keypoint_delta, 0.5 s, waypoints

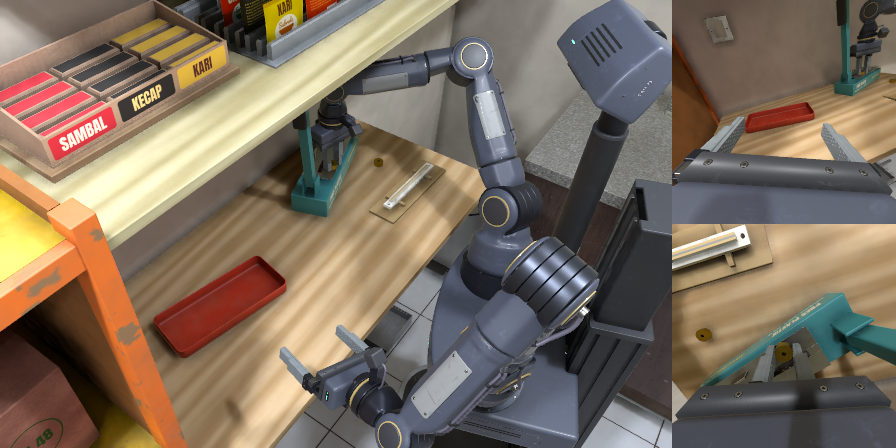R -6 908 1146, 0 100 0, -73 0 -69, 24. L -33 845 566, -62 13 78, 78 27 57, 110. Base. Camera 998, 0 70 71, 100 0 0

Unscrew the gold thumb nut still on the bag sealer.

R500501500521499487479499513 L500500500501500500501500500 B500500500
